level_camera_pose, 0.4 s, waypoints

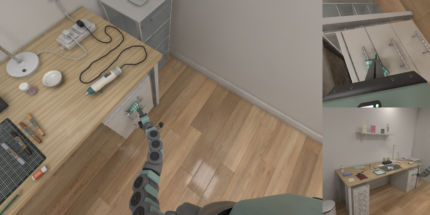R -145 894 323, -42 43 80, 16 90 -40, 2. Base. Camera 1401, 0 93 36, 100 0 0
R464723331458543580516590460002 B500500500

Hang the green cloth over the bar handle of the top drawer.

R464724331457542580513590460000
